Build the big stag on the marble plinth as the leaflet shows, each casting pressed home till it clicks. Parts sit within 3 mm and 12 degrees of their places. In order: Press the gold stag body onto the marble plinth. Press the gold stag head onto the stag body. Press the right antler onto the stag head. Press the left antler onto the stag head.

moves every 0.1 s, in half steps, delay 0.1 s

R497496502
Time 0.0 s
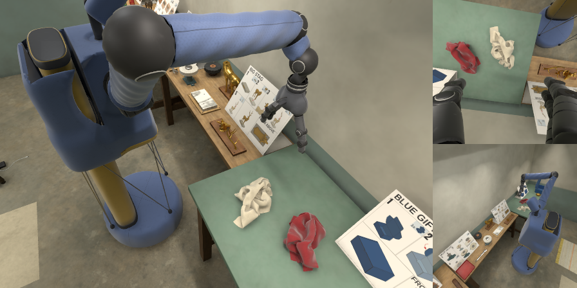C546 R561652415500600501448500585152t500408677i515590678m485590678e466549358

B500498500
B498491500
B497483500
R499500494 B495475500
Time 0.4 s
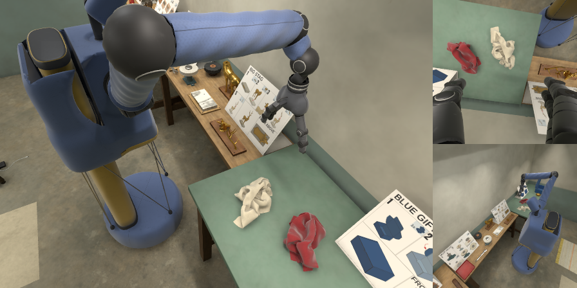C546 R562651413500600500448500585152t500408677i515590678m485590678e466549357

B494468500
B493462500
B493459500
B492457500
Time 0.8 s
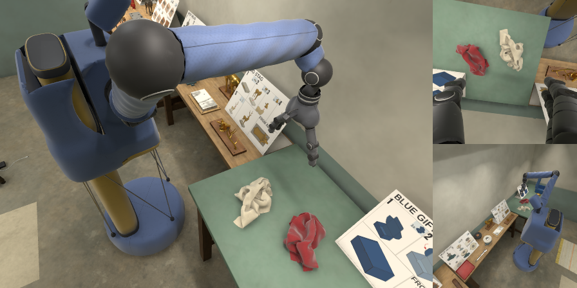C546 R567652399500600501448499585152t500408677i515590678m485590678e471549345

B492458500
B493461500
B494465500
B495471500
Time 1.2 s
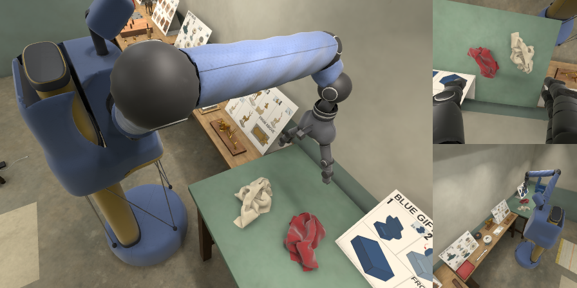C546 R573652383500600501448499585152t500408677i515590678m485590678e477549328

B496479500
B497488499
hold
hold
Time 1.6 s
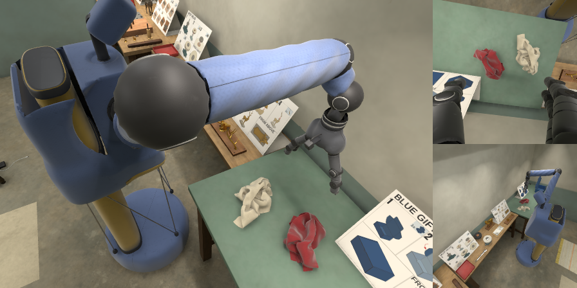C546 R576652375500600501448499585152t500408677i515590678m485590678e481548320

hold
hold
hold
hold
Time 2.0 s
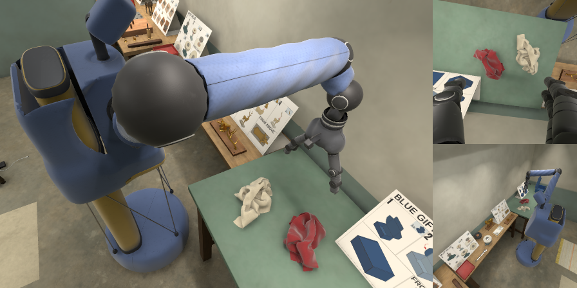C546 R576652375500600501448499585152t500408677i515590678m485590678e481548319

hold
hold
hold
hold
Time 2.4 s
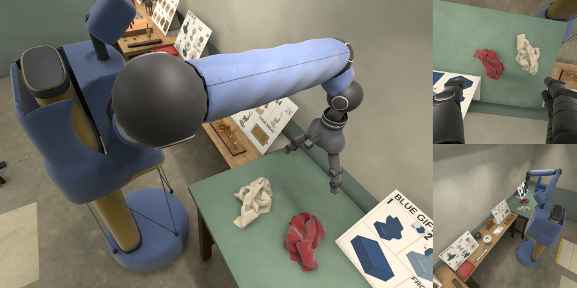C546 R576652375500600501448499585152t500408677i515590678m485590678e480549319

R497498499
R497500499502500499500
R497500502503500501500
R497502502504500500500
R497502502504500500500
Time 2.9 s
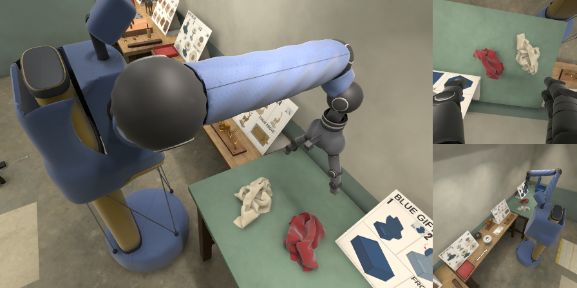C546 R576652375500600502448498585152t500408677i515590678m485590678e480549318

R497504502504500500500
R498504504504502500500
R496504505507502500500
R496504505507500500500
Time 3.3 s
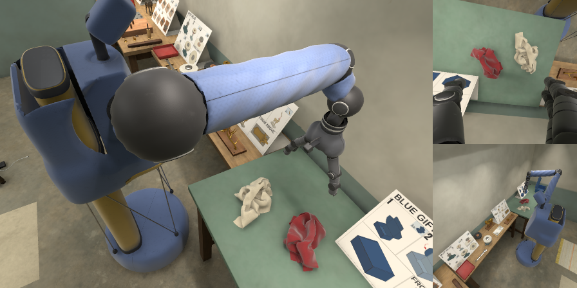C546 R576654376500600505448496586152t500408677i515590678m485590678e480552316

R498506504507500500500e505532474
R496508505509500499500
R497510506509500499500
R498510508509500499500
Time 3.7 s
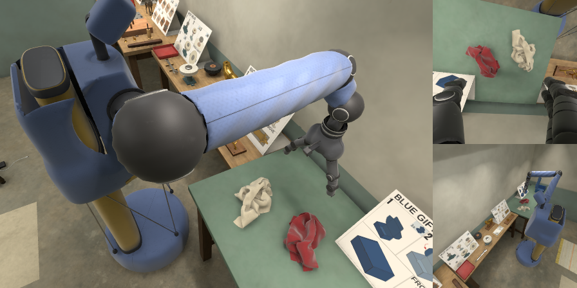C546 R576655377500599511449490585152t500408677i515590678m485590678e480558311

R497510511510500501500
R497510511512500500500e507546468
R497512511512500500500e508552465
R498512513514500501500
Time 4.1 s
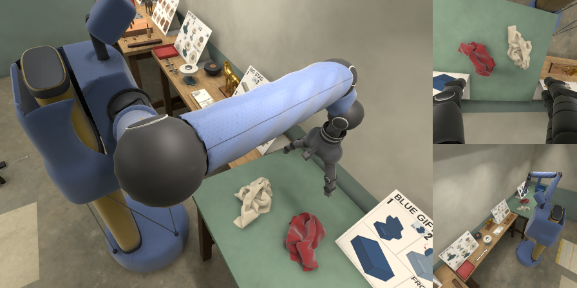C546 R576658379499598518449484584152t500408677i515590678m485590678e481565306

R498512517514500501500
R498512520514498501500
R497512523514498501500e513554471
R499512526514498501500e515562470
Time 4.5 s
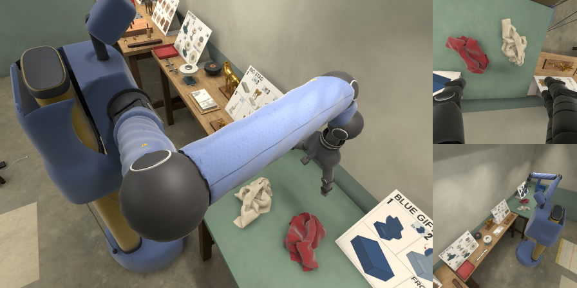C546 R576661382499596528448475582152t500408677i515590678m485590678e482574300

R500512528514498501500e514560473
R501512530514498501500e515560475
R500510532516498500500e516562477
R499512538517496502500e519566477
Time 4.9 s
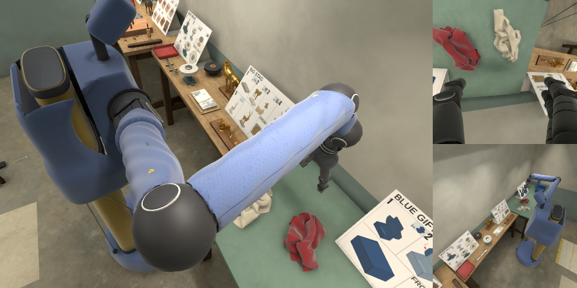C546 R577664388497592538447466578152t500408677i515590678m485590678e485586294

R498510540517496502500e521568481
R500510544517496502500e523568484
R501508546517494502500e527570487
R500506548517494502500e526566489
